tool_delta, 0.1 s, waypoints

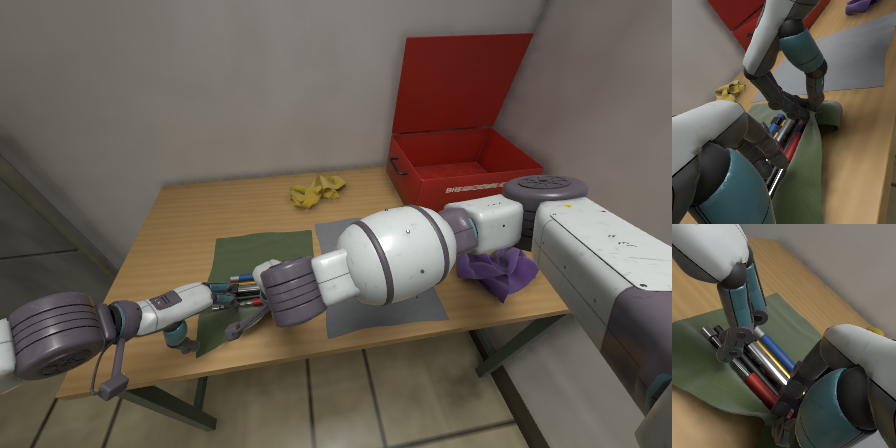R -135 556 293, 0 100 1, -48 -1 88, 0, tips 21 53 151, 29 70 153, 6 67 152. L -268 553 243, 7 99 10, -59 13 -80, 80, tips 21 -8 153, 30 -108 155, 6 -108 154. Base. Head -12 45. Camera 1422, 0 71 71, 100 0 0

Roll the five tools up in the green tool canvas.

R500495508500500500500t503521491i500486494m500496498 L492508498492502525500t500499500i500500500m500500500 B500500500
